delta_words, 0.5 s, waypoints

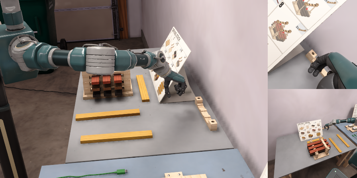R 153 698 1300, 0 100 1, 91 0 41, 37, tips 15 21 124, 24 73 125, 6 73 125, -10 40 66, -21 39 59. Base. Camera 796, -2 46 89, 100 5 0

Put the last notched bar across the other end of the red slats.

R right 137 down 49 near 22 cw 18 close 1t500500500i500500500m500500500r500500500l500500500 B500500500
